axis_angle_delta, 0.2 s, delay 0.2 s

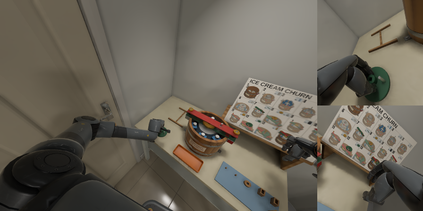R 539 -413 263, -1 -1 -100, 92 -40 0, 36, tips 17 20 123, 26 73 124, 6 73 124, -13 41 67. L 588 211 26, 1 0 -100, -99 -16 -1, 21, tips 16 -27 124, 25 -66 125, 6 -63 124, -13 -40 66. Base. Camera 127 33 741, 68 29 -67, 39 -92 0

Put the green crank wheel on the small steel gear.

right gripper: 3.6; thumb: -0.1 0.0 0.0; index: 0.0 0.0 0.0; ring: 0.0 0.0 0.0
left position: 0.0 0.0 0.5; gripper: 0.5; thumb: 0.2 -1.8 -0.5; index: -0.1 0.9 -0.2; middle: 0.0 0.7 -0.3; ring: 0.0 0.0 -0.5
base: 0.0 0.0 0.0
